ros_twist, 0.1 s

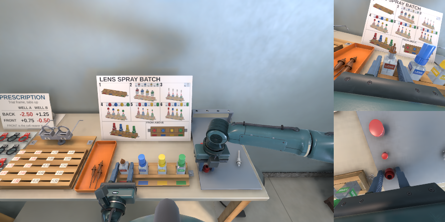R 414 -154 820, -1 0 -100, 1 -100 0, 35. L 402 158 850, 100 1 -8, 1 -100 0, 42. Base. Head 0 40. Camera 114 0 1362, 76 0 -64, 0 -100 0

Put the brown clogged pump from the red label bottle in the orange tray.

right_twist: {linear: {x: -0.001, y: -0.001, z: 0.017}, angular: {x: 0.00, y: 0.00, z: 0.00}}
right_gripper: {position: 0.035}
left_twist: {linear: {x: -0.002, y: 0.001, z: 0.016}, angular: {x: 0.00, y: 0.00, z: 0.00}}
left_gripper: {position: 0.042}
cmd_vel: {linear: {x: 0.000, y: 0.000}, angular: {z: 0.00}}
head: {pan: 0.00, tilt: 0.00}
